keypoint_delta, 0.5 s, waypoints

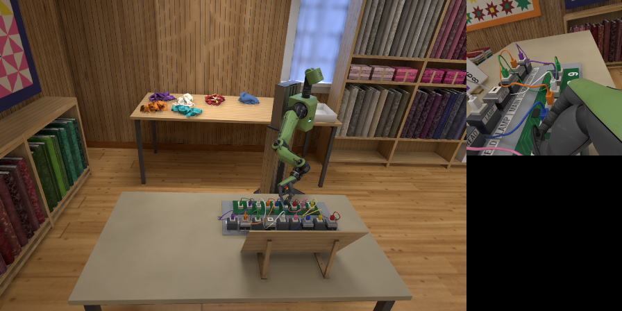R 330 903 1203, 1 71 -70, -100 2 0, 6, tips 15 31 124, 16 58 126, 7 45 62, -10 43 55. Base. Camera 1801, 3 47 88, 100 -6 0

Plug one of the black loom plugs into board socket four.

R498507497498501500509501499t502519494i503481493m500500501r500500500 B500500500
